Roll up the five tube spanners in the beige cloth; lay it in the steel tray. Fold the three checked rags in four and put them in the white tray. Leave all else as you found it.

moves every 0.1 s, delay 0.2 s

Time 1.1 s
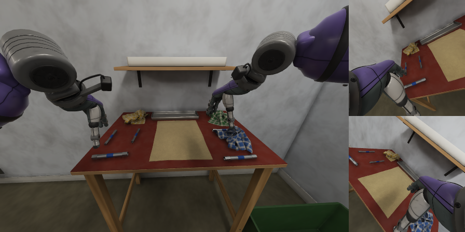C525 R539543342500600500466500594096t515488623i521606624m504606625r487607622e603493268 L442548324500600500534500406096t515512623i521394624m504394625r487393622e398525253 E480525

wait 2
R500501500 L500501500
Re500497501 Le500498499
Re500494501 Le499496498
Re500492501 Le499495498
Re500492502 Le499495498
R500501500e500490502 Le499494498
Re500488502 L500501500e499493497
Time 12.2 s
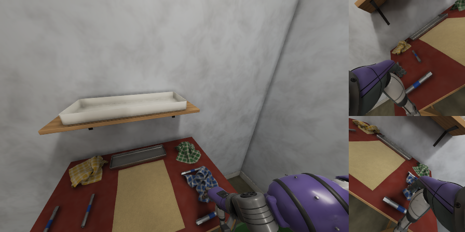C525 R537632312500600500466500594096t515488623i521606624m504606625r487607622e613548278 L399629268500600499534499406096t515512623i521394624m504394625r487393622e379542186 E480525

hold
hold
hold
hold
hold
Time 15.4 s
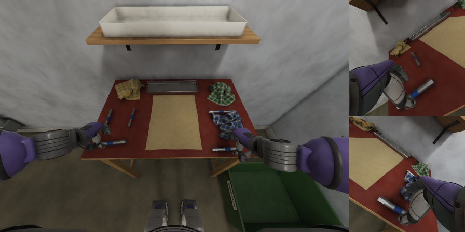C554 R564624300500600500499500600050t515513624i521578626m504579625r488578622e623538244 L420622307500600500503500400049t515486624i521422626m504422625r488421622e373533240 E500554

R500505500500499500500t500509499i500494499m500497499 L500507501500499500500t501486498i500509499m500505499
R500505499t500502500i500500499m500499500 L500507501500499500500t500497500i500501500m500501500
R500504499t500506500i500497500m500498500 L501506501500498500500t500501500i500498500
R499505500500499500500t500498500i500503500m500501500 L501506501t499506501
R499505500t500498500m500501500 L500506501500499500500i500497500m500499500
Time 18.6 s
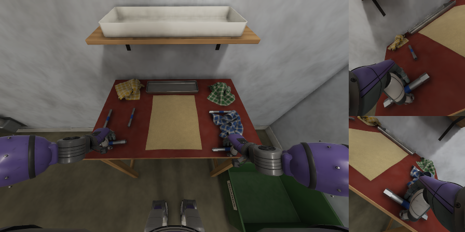C554 R564636299500600500496500600032t515523624i521570625m504570625r488570622e621545248 L421636308500600500509500400030t515476625i521431625m504431625r488430622e376541247 E500554

Rt500504500i500496500m500495500r500495500 Lt500495500i500505500m500505500r500505500
Rt500504500i500496500m500495500r500495500 Lt500498500i500505500m500505500r500505500
Rt500504500i500496500m500495500r500495500 Lt500496499i500502500m500501500r500506500
Rt500504500i500496500m500495500r500495500 Lt501489497i500505498m500502499
Rt500499500i500496500m500501500r500495500 L500501500t501482494i500507497m500503498
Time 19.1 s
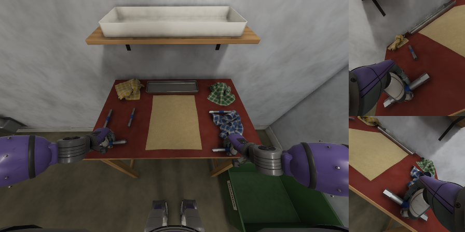C554 R564636299500600500496500600020t515529624i521564625m504562625r488562622e621545248 L421636308500600500509500400019t515471625i521437626m504437626r488437622e376541247 E500554

Ri500495500r500494500 Lt501481494i500509497m500504498r500503499
Rt500506498i500498499m500498499r500499499 Lt501481494i499510497m500505498
Rt500515496i500496498m500495498r500498499 Lr500504499
R500500500t501521494i500494497m500493498r500498499 L500499500
R500498500i499492497r500498499 L501492500
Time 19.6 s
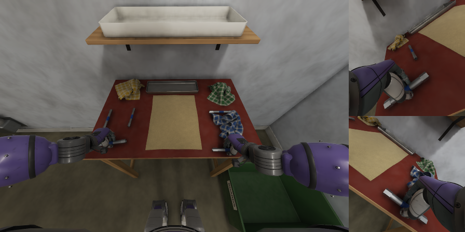C554 R564636299500600500496500600019t516527625i521560626m504562626r487556622e621545248 L421636308500600500509500400017t516469624i521437625m504437625r487440622e376541247 E500554

R500495500i499491497 L502484501
R500491500t500517495m500494498r501497499 L506478502
R500488500i500490497r501499500 L511476504
R500487501 L520482508
R500488501 L529490512500501500500
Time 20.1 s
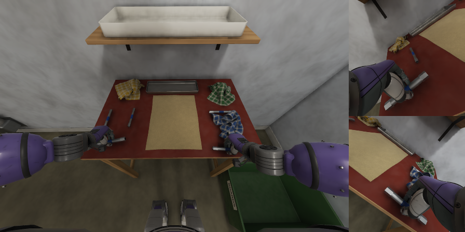C554 R564634299500600500496500600014t516531624i520561625m504560625r487556621e621544247 L422630308500600500509500400017t516469624i520437625m504438625r487441622e375539245 E500554

R499489501 L535498514e511514531
R499490501i500490497m501493497r500498499 L536499516500502500500
R498490502501500500500 L537499516t499482494r501503499
R498491503 L537500515500501500500
R497493504501501500500 L536500515500501500500
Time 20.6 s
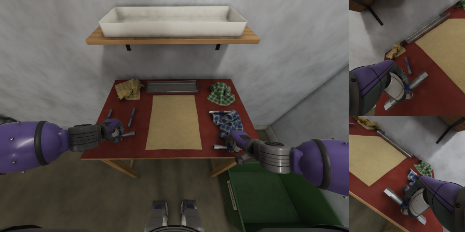C554 R563628299500600500496500600012t516532624i521560625m504559626r488556622e622541245 L436626314500600500507500400017t516469624i520437625m504438625r487441622e379543256 E500554

R496494504502501500500 L536500515
R494495505 L537499516500502500500e524512532
R494496506502500500500 L537500516e526510531
R494497508503501500500 L536500516501501500500e526510528
R493498509503501500500 L536499515501501500500e528510526
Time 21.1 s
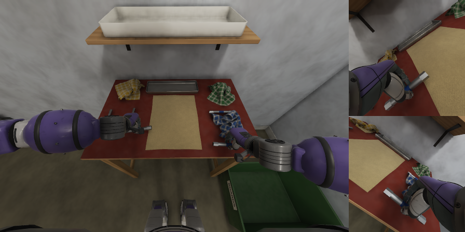C554 R562625302500600503497497600012t516532624i521560625m504559625r488555621e622541246 L456626322500600499505499400017t516469624i520437625m504438625r488441622e390551273 E500554

R492499508502501500500 L537500515t500485495i500511496
R492498509503500500500 L536500516500501500500t502495499i500503499m500502500r500501500
R493499509503501500500 L537501515500502500500i500503499
R493499509503501500500 L536500515t501508504i501498502m500501501r499504501e531506520
R492499508503501500500e495504511 L536500515500501500500t500506504m500502502e532504519
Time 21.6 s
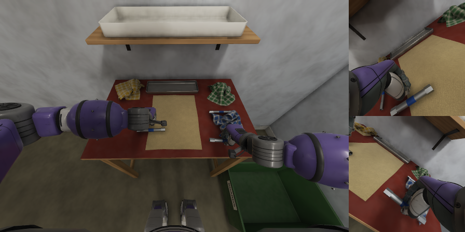C554 R558624306500600507498493600012t516532624i521560625m504559625r488555621e621544250 L475626330500600500503500400000t514455620i520445623m504442624r488444621e405557286 E500554

R492499508503501500500 L536500515500501500500t500504503i500500501m500502501r500504500e533504517
R494499507 L528502512t500499502i500502501m500504501e526504511
R496500504501500500500 L515502506t500496500i500503501m500505500
Li500504500
L499500499m500501499
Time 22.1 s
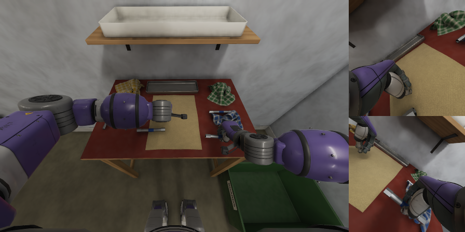C554 R554623310500599512500488599012t516532624i521560625m504559625r488555621e618546255 L493626338499600499501499400000t515460624i521444625m504445625r488449622e421559295 E500554

L500500500t501493498i500504498m500501499
R496502502 L497500500t500498499i500500499m500497500r499496501
R490504505499500500500 L492500499t500511500i500489500m500487501r500490501
R482507509498500500500m500492497r499500500 L485499497t500523501i501481501m500480501r500479501
R475510512497500500500 L479499496t500525500i500479500m500484499
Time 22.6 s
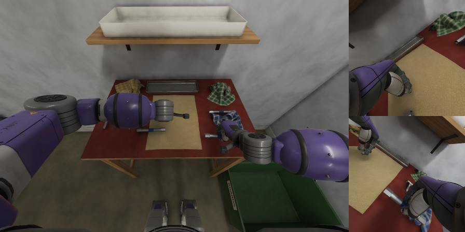C554 R553624311500599512500488599012t516532624i521560625m504559625r488555621e618547256 L493626338499600500501500400000t515457624i521446625m504448625r488448622e422560295 E500554

R471512513496500500500 L476499496i500486500m500486500r500489499
R471512514497501500500r501499500 L476499496r500492499
R471510515497501500500e476514528 L476499496m500495500e479492491
R471508515497500500500e475511526 L476499496
R470505516e475510524 L475499497
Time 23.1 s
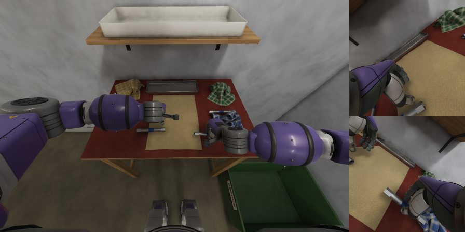C554 R541629317500600507500493600012t516532624i521560625m504559626r487555621e609556268 L483626336500600500501500400042t515482624i521424625m504425626r488428622e412558291 E500554

R470503516499500500500e475510522 L476499497
R470502516499500500500e474509521 L476500496
R471500518499500500500e474507520 L476499496500501500500
R470500518499500500500e473506519 L475498496
R470501516499500500500e472506517 L476499496
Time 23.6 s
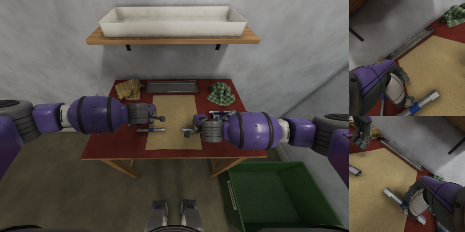C554 R526632325500600503500497600012t516532624i521560625m504559626r488555621e596561281 L470625334500600500501500400044t515483624i521424625m504424625r488423622e402554285 E500554

R470500517499500500500e472505516 L477499496
R471501517e472504515 L477499496
R471502516499500500500 L476500496
R470501516 L476499496
R475502512 L480499496
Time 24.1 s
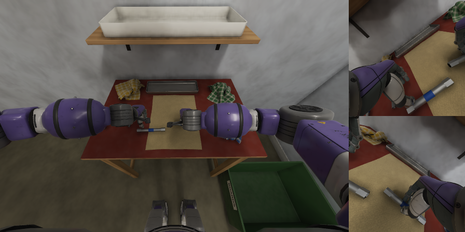C554 R511632334500600501500499600012t516532624i521560625m504559626r488555621e581564290 L459625333500600500500500400044t515483624i521424625m504424625r488423622e393550278 E500554

R481505507 L484499497
R490504503 L491500499
R496502501500500501500
L500500500
Rt500516495m501492496
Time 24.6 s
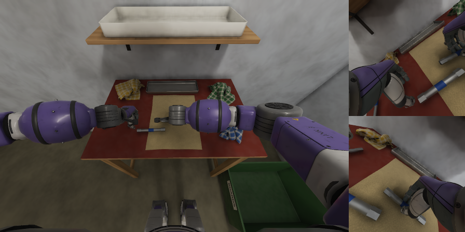C554 R499634340500600500500500600012t516532624i521560625m504559626r488555621e569566294 L448624331500600500500500400044t515483624i521424625m504424625r488423622e387547271 E500554

hold
R500499500500499500500
R500500500500497500500
R500500500500496500500
R499500500500494500500
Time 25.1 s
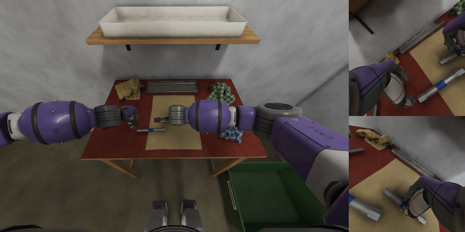C554 R498634340500600500500500600012t516532624i521560625m504558625r488555621e569566294 L448624331500600500500500400044t515483624i521424625m504424625r488423622e387547271 E500554

R499500500500494500500
R500501500500496500500
R500501500500498500500
hold
hold
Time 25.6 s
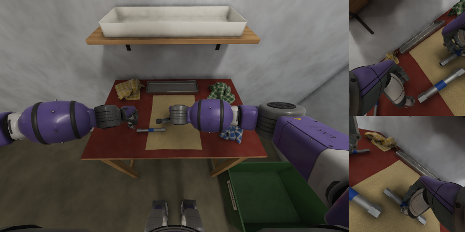C554 R498635340500600500491500600012t516532624i521560625m504558625r488555621e571566294 L448624331500600500500500400044t515483624i521424625m504424625r488423622e387547271 E500554

Rt500511497i499494498m500495497
Rt500503499i500499499m500499499
Rt500499500i500501500m500501500r500501500
Rt500499500i500501500m500502500r500502500
Rt500497500i500503500r500503500
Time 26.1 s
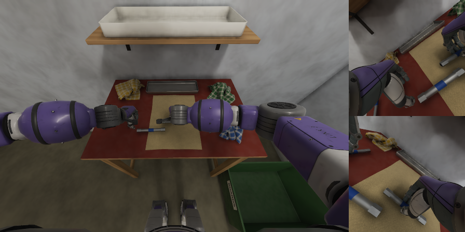C554 R498635340500600500491500600013t516531624i521560625m504559625r488555621e571566294 L448624331500600500500500400044t515483624i521424625m504424625r488423622e387547271 E500554

Rt500497500i500503500m500503500r500503500
Rt500493500i500507500m500508500r500510500
Rt500492500i500509500m500511500r500511500
Rt500494500r500511500
Rr499508500
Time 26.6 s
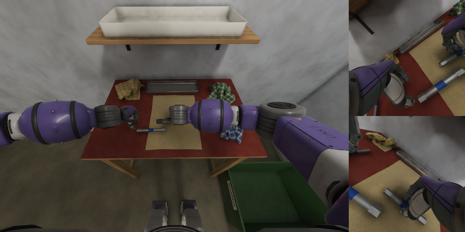C554 R498635340500600500490500600024t516526624i521565625m504565625r488562621e571566294 L448624331500600500500500400044t515483624i521424625m504424625r488423622e387547271 E500554

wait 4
Rt500501500
hold
hold
hold
R501493500t499502500i500498500m500498500r500498500e502493503 Lt500497500i500503500m500503500r500503500
R502486500t500505499i500499500m500499500 Lt500495500m500501500
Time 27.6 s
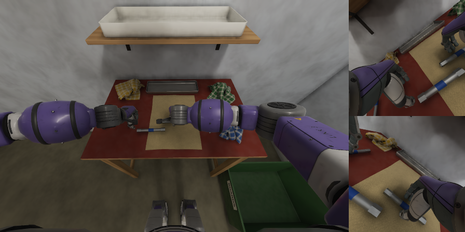C554 R498635340500600500491500600034t516522624i521571625m504572625r487572621e571566294 L448624331500600500500500400044t515483624i521424625m504424625r488423622e387547271 E500554

R505479502t500501500m500498500 Lt500498500i500502500m500502500
R510478503t500504500i500499500 Lt500496500i500502500
R518483507500501500500t500509498i500495499m500497499 Lt501491499i499506499m500503500
R525491511t500501500i499500500m500499500 Lt500498500i500502500m500501500
R530496513499502500500t500496500i500501500 Lt500503500i500499500
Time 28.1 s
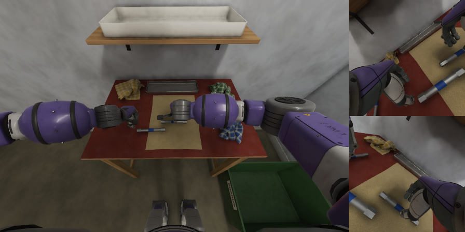C554 R500627340500600500490499600030t515525624i521570625m504570625r487570621e574561295 L448624331500600500500500400038t515479624i521426625m504426625r488426622e387547271 E500554

R531498513i500502501m500501501e520490495
R533498514500502500500t500496501e520489495
R533498515500502500500
R532499514500502500500
R532498514500502500500
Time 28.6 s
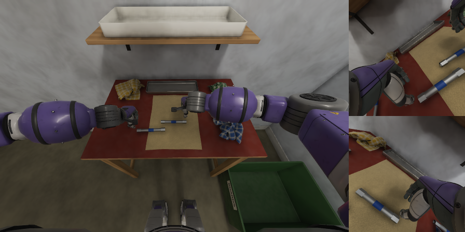C554 R515624347500600500493500600030t515524624i521569625m504569625r487570621e584556292 L448624331500600500500500400037t515479624i521427625m504427625r488426622e387547271 E500554

R532499514500502500500 L504500499
R531498514500502500500 L508501498
R532499514500502500500e512491494 L514501497500499500500
R533499513501502499500e512490494 L517501497
R532499511501502499500 L519501496500499499500
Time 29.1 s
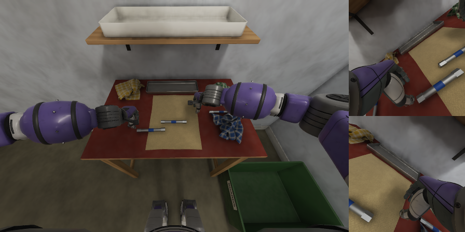C554 R532624354500600500497500600030t515524625i521569625m504569626r487570621e593553288 L450624330500600500500500400038t515480624i521427625m504427625r488426622e388548272 E500554

R533500509500502500500 L519502495500499500500
R533500506 L519501496500499500500
R534501503 L519502496500499500500
R534502500 L517504496500499500500e511506511
R534502499 L516505496500499500500
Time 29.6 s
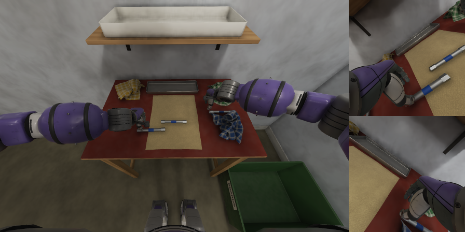C554 R549623359500600500500500600030t515524625i521569625m504569626r487570621e599549284 L459625329500600500502500400038t515480624i521427625m504427625r488426622e393552277 E500554

R534504498 L514507497
R531506497 L512509497
R522510495e507497492 L509510497
R512511494 L505509498
R505507496 L502506500
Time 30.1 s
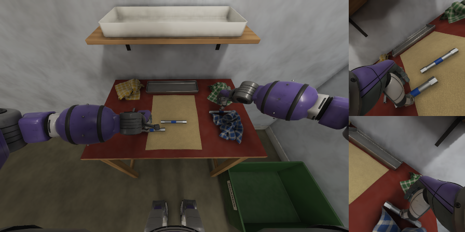C554 R566625358500600500500500600030t515524625i521569625m504569626r487570621e606547277 L467628326500600500504500400038t515480624i521427625m504427625r488426622e398556281 E500554

hold
hold
hold
R499502500 L499501500
R499505501 L499503500
R500508501 L500505500
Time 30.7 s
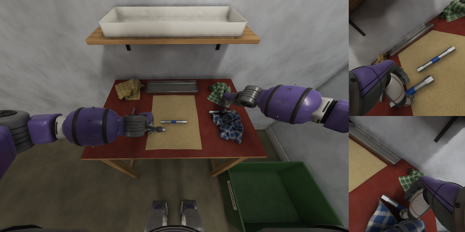C554 R570628357500600500500500600030t515524625i521569625m504569626r487570621e607547275 L469631326500600500503500400038t515480624i521427625m504427625r488426622e400558281 E500554

R500510501 L500507500
R500510500 L500507500
R500510500 L500507500
R500511500 L501507500
R500511501 L500507500
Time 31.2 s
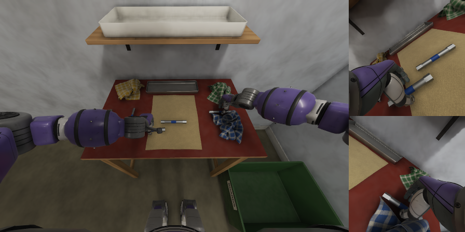C554 R570632357500600500500500600030t515524625i521569625m504569626r487570621e606549276 L468633326500600500504500400038t515480624i521427625m504427625r488426622e400559281 E500554

R500509501 L500506500
R500506500 L500504500
L500502500
hold
R500503500
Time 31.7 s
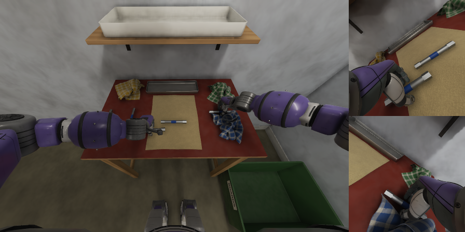C554 R570636358500600500500500600030t515524625i521569625m504569626r487570621e605552277 L468636326500600500503500400038t515480624i521427625m504427625r488426622e401561281 E500554

hold
Rt500504500i500497500m500497500r500498501 Lt500498500i500502500m500502500r500503500
R500502499t500506500i500495500m500495500r500496501 Lt500496500i500504500m500504500r500505500
R500501499i500495500m500494500r500496500 L500500500r500505500
Rt500507500i500494500m500494500r500494500 Lt500496500i500505500m500504500r500505500
Rt500507500i500495500m500494500r500494500 Lt500497500i500505500m500504500r500505500
Ri500494500m500494500r500495500 Lt500497500m500504500r500505500
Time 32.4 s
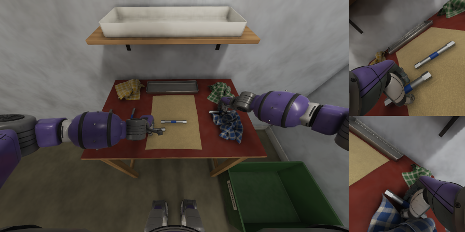C554 R570636357500600500500500600025t515525625i521566626m504566626r487568622e605552277 L468636326500600500503500400034t515478624i521429625m504429625r488430622e401561281 E500554

Rt500508499i500494500m500494500r500494500 Lt500497500i500505500m500504500r500506500
Rt500503499i500496500m500499499r500494500 Lt500497500i500505500m500504500r500506500
Rt501509498i500498499m500498499r500493500 Lt500497500i500505500m500504500r500506500
Rt501513496i500496498m500498498 Lt500497500i500506499m500504500r500506500
Rr501498499 Lt500499500i500506499m500504500r500506500
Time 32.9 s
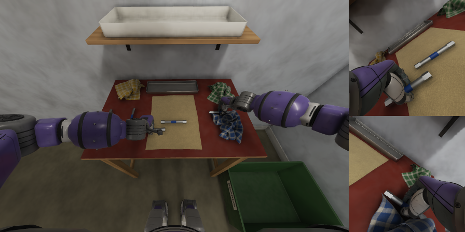C554 R570636357500600500500500600015t515529626i521559626m504559626r487558622e605552277 L468636326500600500503500400023t515473624i521435626m504435625r488438622e401561280 E500554

Rr501497499 Lt499501500i500502499m500504500r500501499
Rm500497499 Lm500504500
Ri499495498r500498499 Lm500505500
Rr500497499 Li500499500m500505500
R500501499 Lt500496500i499500500m500501500
